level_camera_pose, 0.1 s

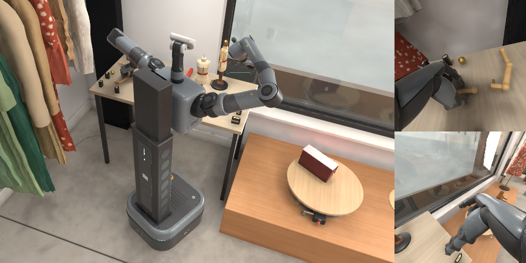R 359 1025 1664, -5 86 50, 99 -1 11, 67, tips 17 -10 123, 29 103 124, 6 44 75, -13 40 67. L -384 1412 2053, 2 97 26, 99 -5 10, 14, tips 17 -25 124, 25 -68 125, 6 -44 75, -13 -40 67. Base. Camera 1428, 5 68 73, 100 -8 0
R590756666495586550599499511067t500500500i500500500m500500500r500500500 L404853763502597526599495510014t500500500i500500500m500500500r500500500 B500500500

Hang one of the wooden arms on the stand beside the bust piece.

Rm500501500 L404854763502597526599495510014t500501500
